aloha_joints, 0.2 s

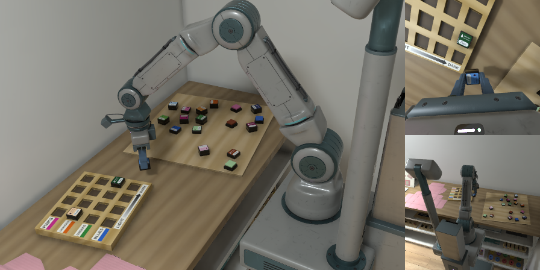R joints -8 28 6 104 -4 48 -26, 544 109 85, 1 0 -100, 68 -74 1, 32. Torso joints 506. Base. Camera -219 945 877, 46 -70 -54, -85 -52 -5
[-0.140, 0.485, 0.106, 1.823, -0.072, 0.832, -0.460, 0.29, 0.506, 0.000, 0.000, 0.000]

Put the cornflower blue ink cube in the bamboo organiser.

[-0.170, 0.505, 0.194, 1.798, -0.128, 0.845, -0.643, 0.18, 0.506, 0.000, 0.000, 0.000]
